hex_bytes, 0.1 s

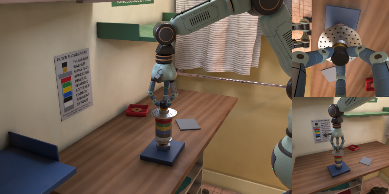R 62 382 1011, 0 100 0, -69 0 72, 25, tips 0 -21 146, 18 10 146, -17 11 146. Base. Camera 599, 0 34 94, 100 1 0

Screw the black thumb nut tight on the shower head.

8008048077FF803A99ED08008008007FB8097F27F47EF7FC800800800
